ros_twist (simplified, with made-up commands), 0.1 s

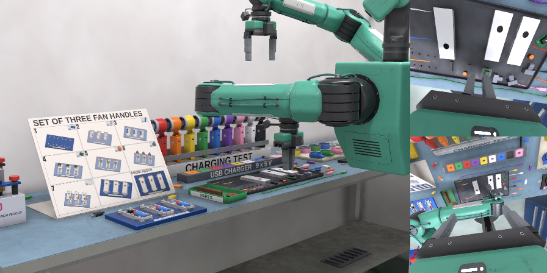R 536 34 1235, 0 0 -100, 0 -100 0, 110. L 464 -39 855, -1 1 -100, 0 -100 -1, 17. Base. Camera -766 1496 1255, 73 -67 -15, -68 -73 0

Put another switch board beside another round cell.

right_twist: {linear: {x: -0.004, y: 0.000, z: 0.001}, angular: {x: 0.00, y: 0.00, z: 0.00}}
right_gripper: {position: 0.110}
left_twist: {linear: {x: 0.000, y: -0.049, z: -0.032}, angular: {x: 0.01, y: -0.03, z: 0.00}}
left_gripper: {position: 0.017}
cmd_vel: {linear: {x: 0.000, y: 0.000}, angular: {z: 0.00}}
